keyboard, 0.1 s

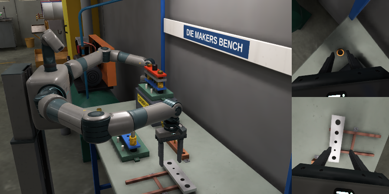R 92 745 1116, -1 100 0, -94 -1 -33, 75. L 12 792 2030, 0 100 0, 96 0 -27, 49. Base. Camera 832, -1 36 93, 100 2 0

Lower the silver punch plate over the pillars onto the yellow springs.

R> d4 f7 s2
